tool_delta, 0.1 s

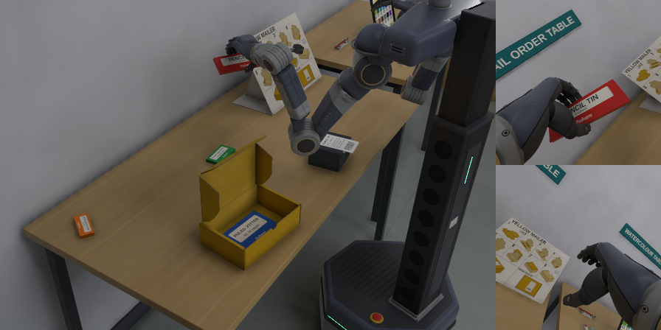R 516 713 2029, -61 71 35, -62 -70 35, 83, tips 15 -2 124, 21 96 126, 4 96 125, -12 97 122, -27 93 108. L -11 684 1578, -30 78 55, 39 63 -67, 51, tips 14 -11 124, 21 -77 126, 4 -78 125, -13 -78 121, -28 -74 109. Base. Camera 1040, 0 57 82, 100 -1 0

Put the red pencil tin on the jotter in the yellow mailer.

R500500500500500500501t500500500i500500500m500500500r500500500l499504498 L500500500500500500485t500481498i499510498m500505499r500503500l500500500 B500500504
